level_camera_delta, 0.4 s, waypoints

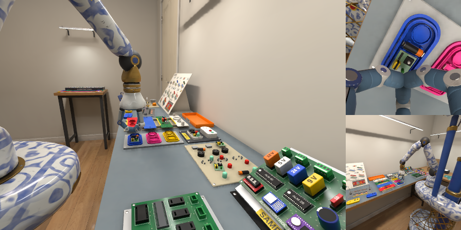R -139 214 551, 1 100 1, 97 -1 25, 0, tips 0 -6 132, 5 3 132, -6 3 132. Base. Camera 265, 0 26 97, 100 -2 0

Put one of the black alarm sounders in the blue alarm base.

R515485495500500500510t500487501i508506499m491504499 B500500500
